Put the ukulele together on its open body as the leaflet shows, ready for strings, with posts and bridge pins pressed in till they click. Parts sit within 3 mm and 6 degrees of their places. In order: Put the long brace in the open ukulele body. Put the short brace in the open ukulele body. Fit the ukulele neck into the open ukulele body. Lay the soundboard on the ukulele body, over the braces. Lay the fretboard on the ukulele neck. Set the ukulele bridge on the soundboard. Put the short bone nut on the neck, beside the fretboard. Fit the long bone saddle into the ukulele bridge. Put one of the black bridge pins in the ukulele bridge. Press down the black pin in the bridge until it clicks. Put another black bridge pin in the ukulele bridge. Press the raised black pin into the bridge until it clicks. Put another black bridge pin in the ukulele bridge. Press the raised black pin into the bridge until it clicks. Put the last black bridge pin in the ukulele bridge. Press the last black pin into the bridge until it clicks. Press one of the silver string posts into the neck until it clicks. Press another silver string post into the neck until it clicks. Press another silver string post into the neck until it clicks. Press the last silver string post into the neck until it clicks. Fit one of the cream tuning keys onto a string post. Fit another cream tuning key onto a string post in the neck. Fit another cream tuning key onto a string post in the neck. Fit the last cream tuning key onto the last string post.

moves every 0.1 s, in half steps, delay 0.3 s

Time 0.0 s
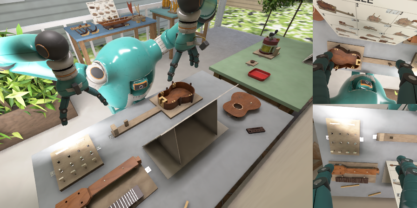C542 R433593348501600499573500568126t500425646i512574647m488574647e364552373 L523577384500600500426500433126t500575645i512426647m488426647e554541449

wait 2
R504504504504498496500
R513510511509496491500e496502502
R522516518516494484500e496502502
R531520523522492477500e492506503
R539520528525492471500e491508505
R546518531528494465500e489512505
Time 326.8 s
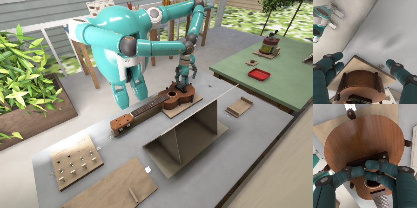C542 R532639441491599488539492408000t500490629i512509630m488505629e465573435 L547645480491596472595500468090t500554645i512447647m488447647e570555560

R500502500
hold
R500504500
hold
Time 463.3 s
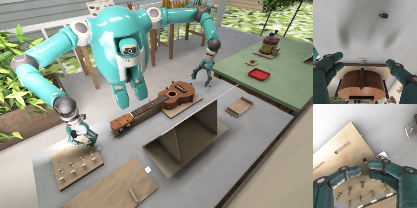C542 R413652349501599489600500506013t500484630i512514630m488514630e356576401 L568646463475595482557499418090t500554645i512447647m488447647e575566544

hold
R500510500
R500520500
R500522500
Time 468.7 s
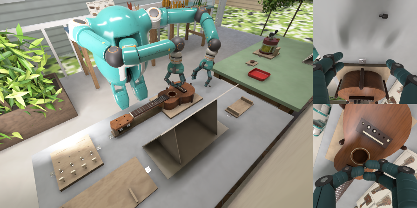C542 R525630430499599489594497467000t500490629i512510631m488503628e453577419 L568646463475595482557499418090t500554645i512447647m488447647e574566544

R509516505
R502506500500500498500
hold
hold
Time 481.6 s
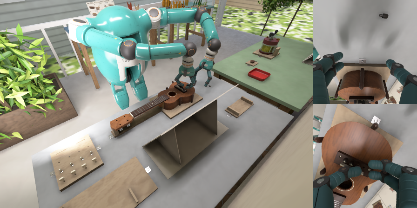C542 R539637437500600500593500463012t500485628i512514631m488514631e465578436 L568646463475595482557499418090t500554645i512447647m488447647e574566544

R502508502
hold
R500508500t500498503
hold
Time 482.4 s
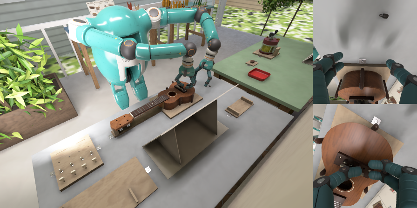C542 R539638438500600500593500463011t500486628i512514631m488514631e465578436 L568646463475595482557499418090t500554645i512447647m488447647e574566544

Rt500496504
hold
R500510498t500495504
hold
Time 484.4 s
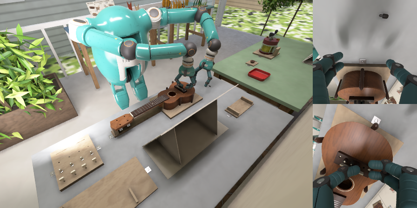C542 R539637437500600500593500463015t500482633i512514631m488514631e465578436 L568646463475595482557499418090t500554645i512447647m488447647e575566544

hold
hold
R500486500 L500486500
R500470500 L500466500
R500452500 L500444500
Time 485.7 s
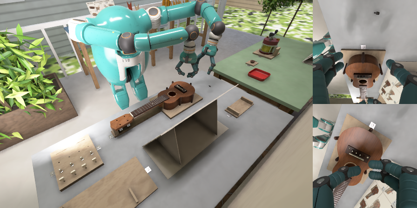C542 R539618438500600499593500463013t500484630i512514631m488514631e465568434 L568621464476595482557499418090t500554645i512447647m488447647e573555548

R500500500 L500504500
hold
hold
hold
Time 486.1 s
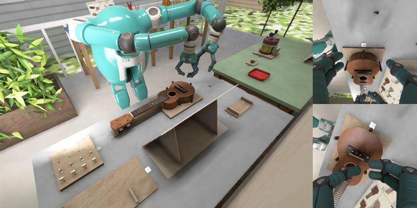C542 R539618438500600500593500463013t500484630i512514631m488514631e465568434 L568618463475595482557499418090t500554645i512447647m488447647e573554548

B501503503
B501508507
B501513512
B501519516
B502524521
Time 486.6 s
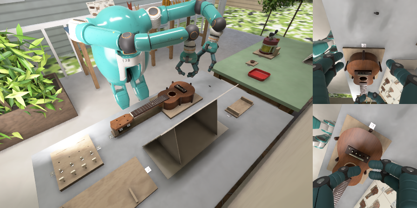C542 R540618438500600500593499463013t500484630i512514631m488514631e466568434 L569618464476595482557499418090t500554645i512447647m488447647e573554548

B502528524
B502531527
B502533529
B502535531
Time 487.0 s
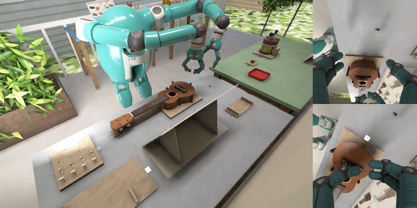C542 R552618448500600500595500469013t500484630i512514631m488514631e476568439 L579618476477595481562499421090t500554645i512447647m488447647e578554559

B503536532
B503535531
B502534530
B502532529
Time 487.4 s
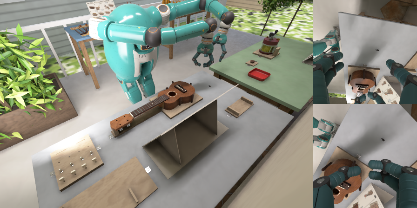C542 R570618466500600500597500477013t500484630i512514631m488514631e495568450 L595619496478595479568499427090t500554645i512447647m488447647e586554578

B502529526
B502526522
B501522519
B501516515
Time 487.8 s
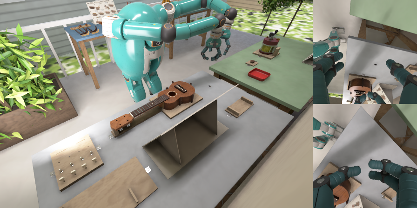C542 R587618486500600499599500486013t500484630i512514631m488514631e514568463 L609619518480595477575499434090t500554645i512447647m488447647e593554599

B501511510
B501505505
hold
hold
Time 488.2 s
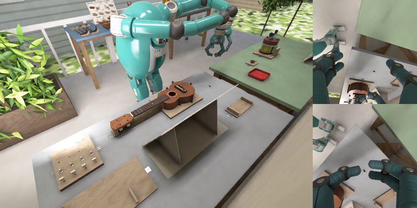C542 R596618498500600499600500492013t500484630i512514631m488514631e525568472 L616619531482595475578499438090t500554645i512447647m488447647e596554612

hold
hold
hold
hold
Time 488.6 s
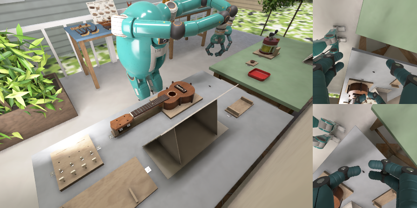C542 R596618499500600500600500492013t500484630i512514631m488514631e527568473 L616619532482595476579499438090t500554645i512447647m488447647e596554614

hold
R499482490t500501499
R495472476500498500500
R490500447500496500500t500501500
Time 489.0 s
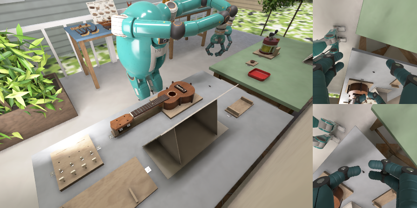C542 R596618499500600500600500492013t500484630i512514631m488514631e527568473 L616619532482595476579499438090t500554645i512447647m488447647e596554614

R487542421500496500500
R486572411502496500500
R484586413500494502500
R485594421500494502500
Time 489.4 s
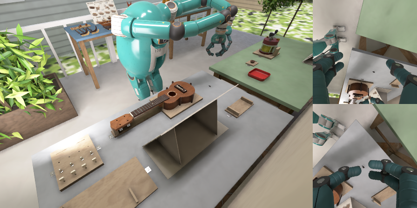C542 R595617491501600499600499494012t500485629i512514631m488514631e525567468 L616619532482595476579499438090t500554645i512447647m488447647e596554614

R488594431500496500500
R490588447500496500500
R494576464
R496556482
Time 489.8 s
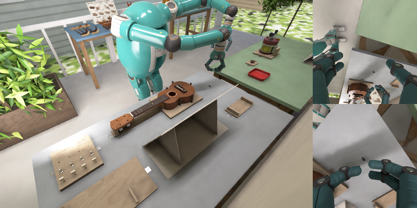C542 R592636472500600500600500498012t500485630i512514631m488514631e520579456 L616619532482595476579499438090t500554645i512447647m488447647e596554614

R499538492
R500518498
R500506500
R500500500
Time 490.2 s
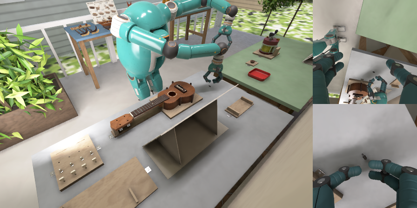C542 R591651465500600500600500499012t500485630i512514631m488514631e517587454 L616619532482595476579499438090t500554645i512447647m488447647e596554614

hold
R500502500
R500512502500504498500
R500524502500506498500
R500528502498506500500
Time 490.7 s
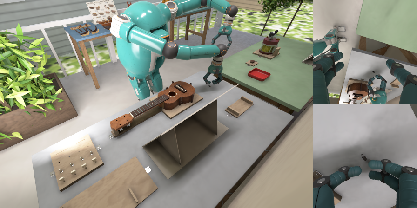C542 R591652465500600500600500499012t500485630i512514631m488514631e517588455 L616619532482595476579499438090t500554645i512447647m488447647e596554614

R500524502498506500500e503504508
R500514500
R500504498500502498500
R500500500
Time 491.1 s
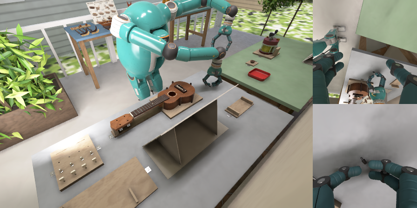C542 R591657466500600499600500495012t500485630i512514631m488514631e517590456 L616619532482595476579499438090t500554645i512447647m488447647e596554614

hold
hold
R500506500
R500510500
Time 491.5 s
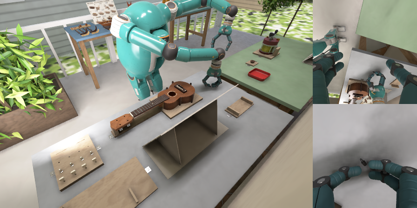C542 R591658466501600499600499494012t500485630i512514631m488514631e517590456 L616619532482595476579499438090t500554645i512447647m488447647e596554614

R500512500500500502500
R500510500
hold
R500502500
Rt500504500i500496500m500496500
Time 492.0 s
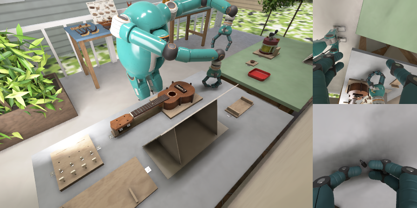C542 R591660465500600499600500494012t500485630i512514631m488514631e517591457 L616619532482595476579499438090t500554645i512447647m488447647e596554614

Rt500505500i500495500m500495500
Ri500495500m500495500
Rt500504500i500495500m500495500
Rt500504500i500495500m500495500
Rt500504500i500498500m500495500
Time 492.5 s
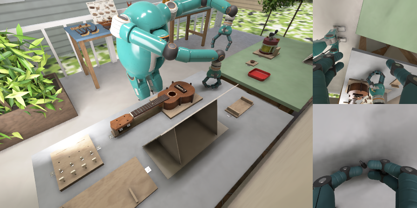C542 R591661465500600499600500494007t500488630i512512631m488511631e517591458 L616619532482595476579499438090t500554645i512447647m488447647e596554614

Rt500500498i500499498m500500499
Rt500501497i500497497m500500498
hold
Rt500503499i500496499m500498500
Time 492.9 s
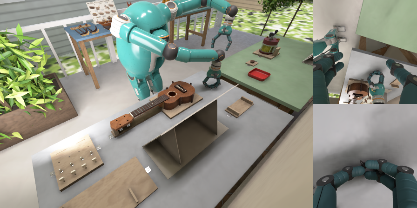C542 R591661465500600499600500494000t500492630i512509632m488506631e517591458 L616619532482595476579499438090t500554645i512447647m488447647e596554614

hold
Rm500499500
Ri500496498
hold
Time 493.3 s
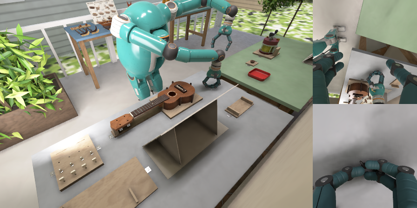C542 R591661465500600499600500494000t500491629i512509630m488505629e517591458 L616619532482595476579499438090t500554645i512447647m488447647e596554614

R500492500
R500484500
R500476502
R498468502
